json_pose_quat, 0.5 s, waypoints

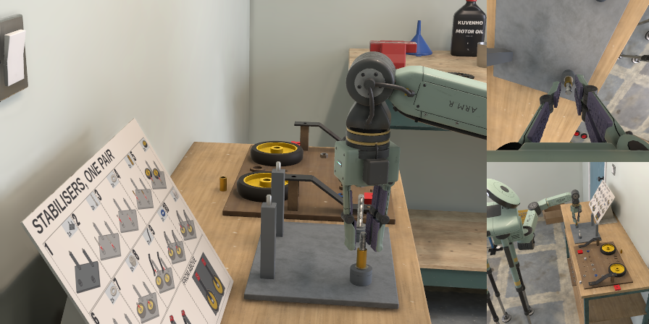R 694 292 89, 0 -1 -100, -97 -24 0, 25. Base. Camera 859 1385 551, 2 -95 -30, -100 -2 0
{"arm": {"position": [0.694, 0.292, 0.089], "rotation": [0.004, 0.787, -0.617, 0.003], "gripper": 0.025}, "base": [0.000, 0.000, 0.000]}

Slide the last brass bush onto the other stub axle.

{"arm": {"position": [0.715, 0.223, 0.129], "rotation": [0.001, 0.785, -0.620, 0.003]}}
